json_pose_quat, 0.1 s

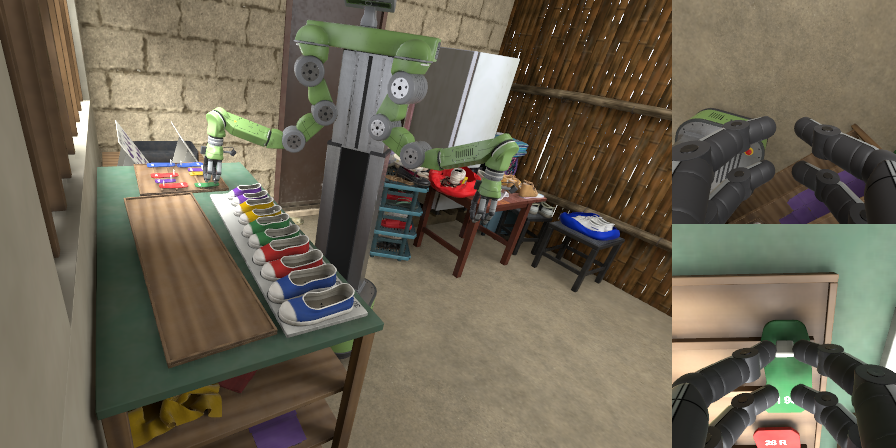R 279 -513 825, 10 -9 -99, 63 78 0, 11, tips 19 -12 148, 18 14 148, -18 12 147, -18 -12 147. L 200 564 930, 0 0 -100, 96 27 0, 12, tips 18 15 147, 18 -14 147, -18 -14 147, -18 14 147. Base. Camera 1498 451 1420, -86 -27 -44, -36 92 13
{"right": {"position": [0.279, -0.513, 0.825], "rotation": [0.064, 0.334, 0.940, -0.024], "gripper": 0.011, "thumb": [0.019, -0.012, 0.148], "index": [0.018, 0.014, 0.148], "middle": [-0.018, 0.012, 0.147], "ring": [-0.018, -0.012, 0.147]}, "left": {"position": [0.200, 0.564, 0.930], "rotation": [0.002, -0.605, -0.796, -0.001], "gripper": 0.012, "thumb": [0.018, 0.015, 0.147], "index": [0.018, -0.014, 0.147], "middle": [-0.018, -0.014, 0.147], "ring": [-0.018, 0.014, 0.147]}, "base": [0.000, 0.000, 0.000]}

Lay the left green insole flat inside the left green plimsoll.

{"right": {"gripper": 0.010, "thumb": [0.019, -0.012, 0.146], "index": [0.018, 0.014, 0.146], "middle": [-0.018, 0.007, 0.147], "ring": [-0.018, -0.007, 0.147]}, "left": {"gripper": 0.013, "middle": [-0.018, -0.015, 0.147], "ring": [-0.018, 0.015, 0.147]}}
